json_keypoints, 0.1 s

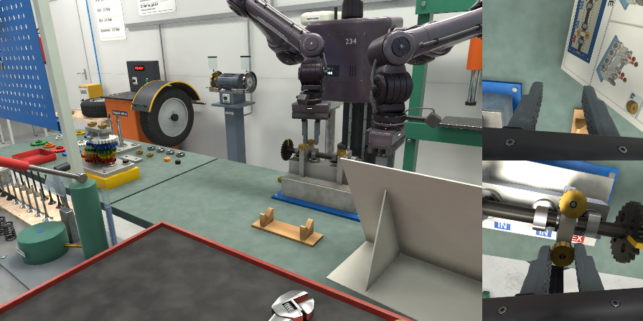R 332 -5 1045, 0 0 -100, 26 -97 0, 24. L 522 278 1039, 0 0 -100, 100 -1 0, 42. Base. Camera 1321 495 1360, -74 -59 -32, -61 79 -5
{"right": {"points": [332.1, -5.4, 1164.6, 326.1, 15.8, 1044.7, 337.5, -26.5, 1044.6]}, "left": {"points": [522.0, 278.0, 1158.9, 552.7, 278.3, 1038.9, 491.1, 278.6, 1038.9]}, "base": [0.0, 0.0, 0.000]}

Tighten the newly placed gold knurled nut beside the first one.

{"right": {"points": [334.8, -5.9, 1164.1, 336.8, 3.8, 1044.1, 332.0, -15.6, 1044.1]}, "left": {"points": [522.2, 277.9, 1158.7, 553.0, 278.1, 1038.7, 491.4, 278.6, 1038.7]}, "base": [0.2, 0.1, 0.000]}
